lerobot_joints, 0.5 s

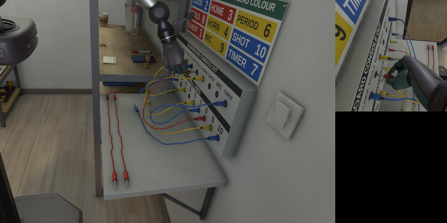R joints -32 56 -37 88 24 22 109, 685 26 276, 59 32 -74, -10 -88 -47, 2, tips 15 35 124, 17 59 126, 7 45 62, -10 43 55, -22 42 51. Torso joints 941. Base. Camera 350 -807 607, 28 81 -51, 96 -25 13
{"j1.pos": -31.8, "j2.pos": 56.4, "j3.pos": -37.1, "j4.pos": 87.6, "j5.pos": 23.6, "j6.pos": 22.1, "j7.pos": 109.4, "grip.pos": 2, "thumb_x.pos": 15.2, "thumb_y.pos": 35.4, "thumb_z.pos": 124.3, "index_x.pos": 17.2, "index_y.pos": 58.8, "index_z.pos": 125.9, "middle_x.pos": 6.6, "middle_y.pos": 45.0, "middle_z.pos": 62.1, "ring_x.pos": -10.1, "ring_y.pos": 43.4, "ring_z.pos": 55.4, "little_x.pos": -21.9, "little_y.pos": 41.8, "little_z.pos": 50.6, "t1.pos": 941.3, "forward.pos": 0.0, "left.pos": 0.0, "turn_left.pos": 0.0}

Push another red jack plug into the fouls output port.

{"j1.pos": -31.5, "j2.pos": 57.1, "j3.pos": -37.2, "j4.pos": 86.3, "j5.pos": 23.6, "j6.pos": 22.7, "j7.pos": 109.6, "grip.pos": 0, "thumb_x.pos": 16.7, "thumb_y.pos": 51.5, "thumb_z.pos": 119.3, "index_x.pos": 19.0, "index_y.pos": 42.0, "index_z.pos": 119.7, "middle_x.pos": 6.6, "middle_y.pos": 45.0, "middle_z.pos": 62.1, "ring_x.pos": -10.3, "ring_y.pos": 43.7, "ring_z.pos": 55.2, "little_x.pos": -21.1, "little_y.pos": 41.0, "little_z.pos": 51.2, "t1.pos": 941.3, "forward.pos": 0.2, "left.pos": 0.0, "turn_left.pos": 0.0}
